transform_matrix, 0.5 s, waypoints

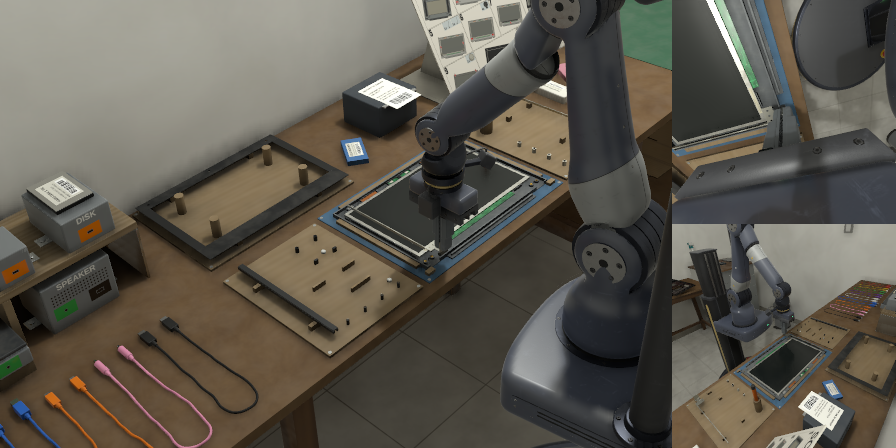R 369 -17 853, 0 0 -100, -99 16 0, 2. Camera -263 1010 1816, 51 -61 -60, -80 -60 -7
matrix: -0.156 -0.988 -0.001 0.369 -0.988 0.156 -0.002 -0.017 0.002 0.000 -1.000 0.853; gripper: 0.002

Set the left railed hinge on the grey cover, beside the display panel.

matrix: -0.156 -0.988 0.007 0.371 -0.988 0.156 -0.001 -0.006 0.000 -0.007 -1.000 0.836; gripper: 0.003
